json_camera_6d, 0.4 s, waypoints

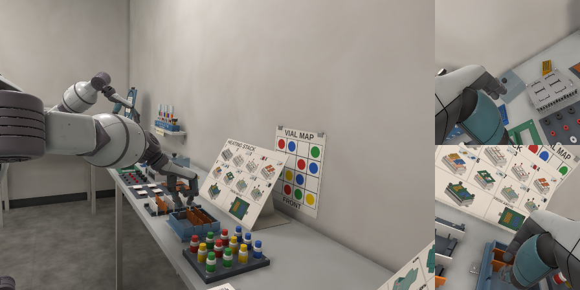R -118 202 1030, 7 97 23, 95 -13 27, 2, tips 21 41 154, 24 74 155, 9 54 93. L -514 -118 1593, -6 99 16, -84 4 -55, 119, tips 22 14 152, 30 -130 154, 6 -130 154. Base. Camera 458, 5 -99 -16
{"right": {"position": [-0.118, 0.202, 1.030], "rotation": [-0.294, -0.202, 0.934, 0.953, -0.131, 0.272], "gripper": 0.002, "thumb": [0.021, 0.041, 0.154], "index": [0.024, 0.074, 0.155], "middle": [0.009, 0.054, 0.093]}, "left": {"position": [-0.514, -0.118, 1.593], "rotation": [0.546, 0.166, -0.821, -0.836, 0.043, -0.547], "gripper": 0.119, "thumb": [0.022, 0.014, 0.152], "index": [0.030, -0.130, 0.154], "middle": [0.006, -0.130, 0.154]}, "base": [0.000, 0.000, 0.000]}

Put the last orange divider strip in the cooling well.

{"right": {"position": [-0.217, 0.193, 1.134], "rotation": [-0.301, -0.208, 0.931, 0.952, -0.125, 0.280], "gripper": 0.002, "thumb": [0.022, 0.041, 0.154], "index": [0.024, 0.074, 0.155], "middle": [0.009, 0.054, 0.093]}, "left": {"position": [-0.514, -0.118, 1.593], "rotation": [0.546, 0.165, -0.822, -0.836, 0.043, -0.547], "gripper": 0.119, "thumb": [0.022, 0.014, 0.152], "index": [0.030, -0.130, 0.154], "middle": [0.006, -0.130, 0.154]}, "base": [0.000, 0.000, 0.000]}
